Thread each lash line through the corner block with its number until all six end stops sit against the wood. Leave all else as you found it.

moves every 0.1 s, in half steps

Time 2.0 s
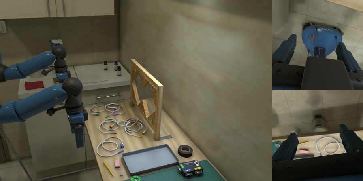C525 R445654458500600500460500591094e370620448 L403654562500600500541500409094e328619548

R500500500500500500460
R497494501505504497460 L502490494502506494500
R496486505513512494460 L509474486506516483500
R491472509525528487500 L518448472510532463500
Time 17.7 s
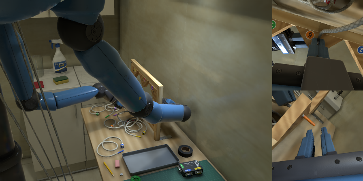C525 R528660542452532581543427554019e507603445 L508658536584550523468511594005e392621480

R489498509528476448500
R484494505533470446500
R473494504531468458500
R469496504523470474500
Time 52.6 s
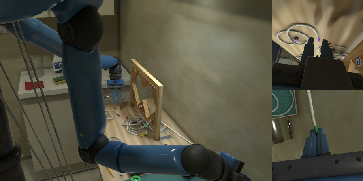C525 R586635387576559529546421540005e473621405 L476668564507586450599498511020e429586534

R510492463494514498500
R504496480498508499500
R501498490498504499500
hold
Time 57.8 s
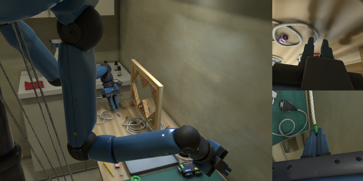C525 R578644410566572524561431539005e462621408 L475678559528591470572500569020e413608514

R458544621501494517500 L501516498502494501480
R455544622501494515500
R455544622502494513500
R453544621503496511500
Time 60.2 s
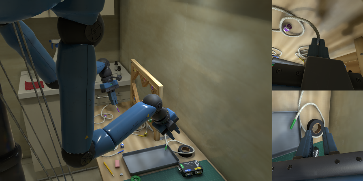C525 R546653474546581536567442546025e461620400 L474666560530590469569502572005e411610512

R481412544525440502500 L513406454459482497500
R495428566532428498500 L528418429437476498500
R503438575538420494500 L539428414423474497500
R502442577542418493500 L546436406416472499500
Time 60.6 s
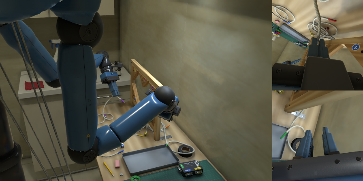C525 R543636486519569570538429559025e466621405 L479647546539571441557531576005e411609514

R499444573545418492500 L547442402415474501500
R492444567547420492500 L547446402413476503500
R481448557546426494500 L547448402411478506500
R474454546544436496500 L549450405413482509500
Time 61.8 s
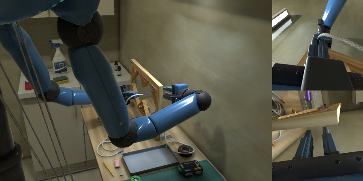C525 R536620505454527584492404526025e493617420 L504621498561460432529592473005e408617493

hold
hold
hold
hold
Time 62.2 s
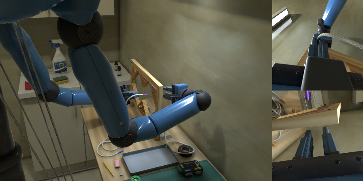C525 R536620505454527584492404526025e493617420 L504621498562460432529592473005e408617493

hold
hold
hold
hold
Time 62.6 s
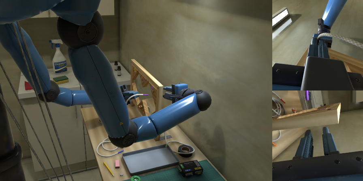C525 R537620505454527584492404526025e493617420 L504621498562460432529592473005e408617493

hold
hold
hold
hold
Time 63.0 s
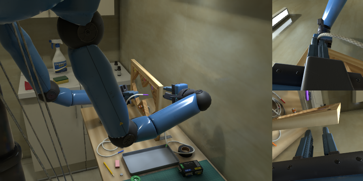C525 R536620505454527584492404526025e493617420 L504621498562460432529592473005e408617493

hold
hold
hold
hold
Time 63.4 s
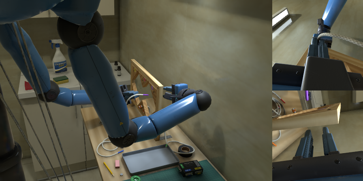C525 R537620505454527584492404526025e493617420 L504621498562460432529592473005e408617493

hold
hold
hold
L518486502
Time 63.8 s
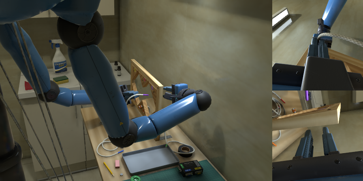C525 R537620505454527584492404526025e493617420 L504621498562460432529592473005e408617493

L532476504
L522482503
L508496501
L501500498
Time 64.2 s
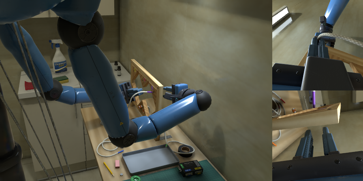C525 R537620505454527584492404526025e493617420 L509618499562460432529592473005e411615494

hold
hold
hold
hold
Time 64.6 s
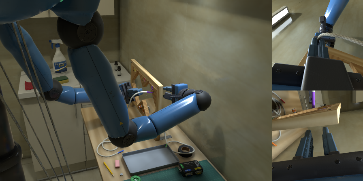C525 R536620505454527584492404526025e493617420 L509618499562460432529592473005e411615494

hold
hold
hold
hold
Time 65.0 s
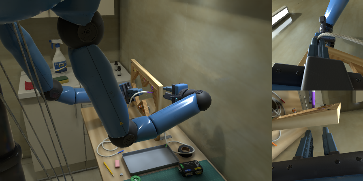C525 R537620505454527584492404526025e493617420 L509618499562460432529592473005e411615494

hold
hold
hold
hold
R497500501 L499498502
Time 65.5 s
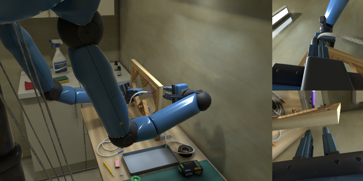C525 R537620505454527584492404526025e493617420 L509618499562460432529592473005e411615494

R496500505502502501500 L501498503
R493502508 L505500504
R493502508504502499500 L508500503
R493500508 L508500503
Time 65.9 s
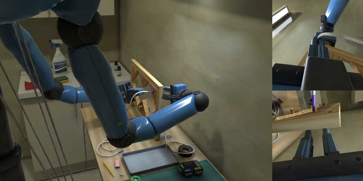C525 R535621507455525586492403524025e492617419 L510618499562460432529592473005e412615495

R494500506 L509500503
R494502506502500501500 L509500503498500499500
R496502505504502501500 L508502503499496496500
L506506502498492493500
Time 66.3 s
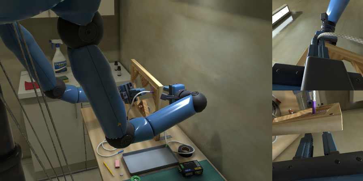C525 R534621508456523586493403523025e491617419 L512618500562458433532591473005e414614496

R497500501 L506508502498490493500
R497500503 L506508502498492493500
R497500503 L506508502498492493500
R497500503503502499500 L508506503497494495500
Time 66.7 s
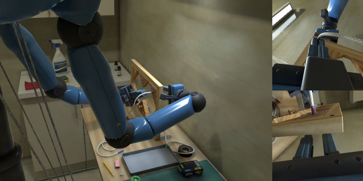C525 R534621509456523587493403522025e491617419 L513620501564454438538589474005e415614496

R496502505 L509502503499498497500
R496502505502502501500 L509500503
R496500507502502501500 L509500503
R494500506 L509498503
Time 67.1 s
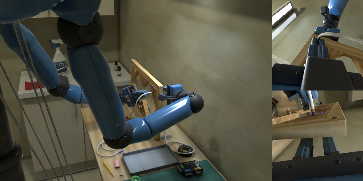C525 R533621510457522588493402521025e489618419 L515621501564453438539588473005e418612498

R494500504503500499500 L509498503
R494502504504502499500 L509500503
R494502506 L511500504
R494500504502502501500 L511498504
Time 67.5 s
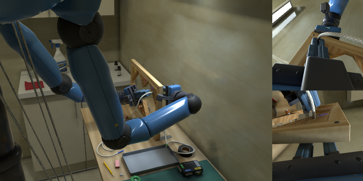C525 R532622511458520589493402519025e488618418 L518620502563453438539588473005e421611499

R496500505502502501500 L509498503
L506500502
hold
hold
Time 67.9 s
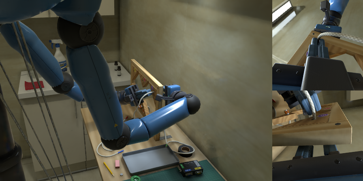C525 R531622512459519589493402518025e487618418 L519620503564453438539588473005e423610500

R500500500500500500475
hold
hold
hold
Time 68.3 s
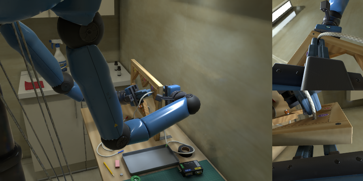C525 R531622512459519589493402518023e487618418 L519620503564453438539588473005e423610500

hold
hold
hold
hold
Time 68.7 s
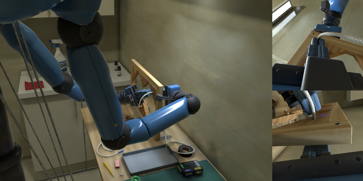C525 R531622512459519589493402518005e487618418 L519620503564453438539588474005e423610500

hold
hold
L500498500500500500515
hold
hold
L500500500
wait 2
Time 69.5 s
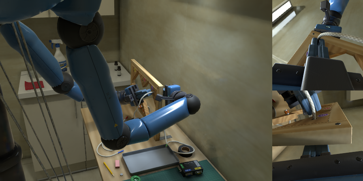C525 R531622512459519589493402518005e487618418 L519620503564453438539588474005e423610500

hold
hold
hold
hold
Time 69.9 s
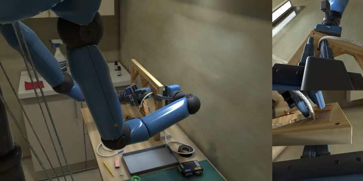C525 R531622512459519589493402518005e487618418 L519620503564453438539588474020e423610500

L497500501
R504500501 L494500504
R511500504 L487504515
R522500509 L474508527
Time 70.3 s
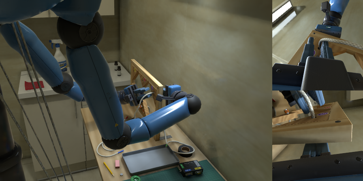C525 R532622512459519589493402518005e489618419 L517621504564453438539588474020e422610501

R530500510 L454512544508498503500
R536498506 L429518563522492509500
R540496492500502500500 L412522574534486518500
R546492469500506500500 L406522574543480523500
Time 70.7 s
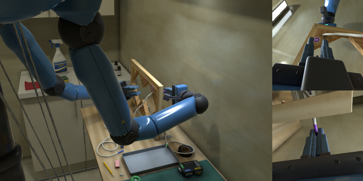C525 R540622513459519589494402518005e495616422 L503625517570468437533594489020e410614501

R551494443497512501500 L406522572547476528500
R553498418495522503500 L403522575552470534500
R553502399495530503500 L398522578554466539500
R549506386492534504500 L395522581554462541500
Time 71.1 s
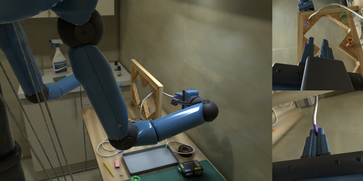C525 R552622497473521594498402522005e493617415 L481630534586511450506595531020e394619492

R545510378489538507500 L392520582551462542500
R543512377489540507500 L398518580547462541500
R541514377489540507500 L409516571540464537500
R542514375487542508500 L435510550528474528500
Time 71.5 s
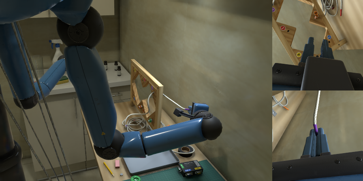C525 R562624469501528596510405528005e483620408 L458634551586549487466575557020e388621483

R541514370485544508500 L462506532517486518500
R541514370485544508500 L487504515508494509500
R541514370487544508500
R539516370487546508500 L501500498502500501500
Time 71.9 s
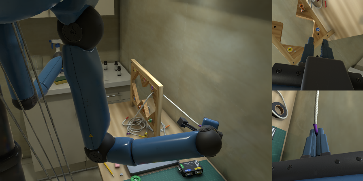C525 R571627441530539587527409532005e477621405 L453635555582557497456567560020e387621482

R538514367485546508500
R537512365485546508500
R537514365485548508500
R537514365485548508500 L502498501
